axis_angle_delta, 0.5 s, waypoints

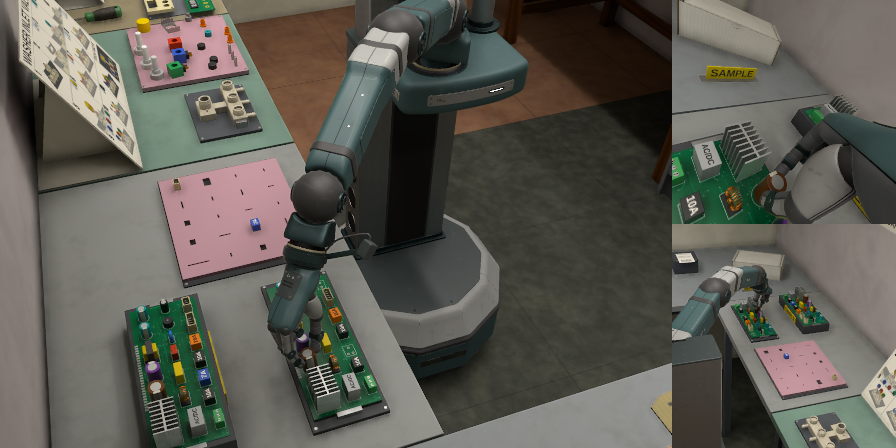R 683 -498 52, 20 14 -97, 51 -86 -2, 10, tips 16 29 124, 16 62 125, 7 45 63. Base. Camera 1323 -670 909, -70 24 -67, 33 94 0

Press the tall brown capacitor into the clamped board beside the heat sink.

position: 0.2 0.3 -0.2; rotation: -0.54 -0.83 -0.10 2.8; gripper: 0.0; thumb: 0.1 1.1 -0.3; index: 0.1 -1.0 -0.4; middle: 0.0 0.0 0.0
base: 0.0 0.0 0.0
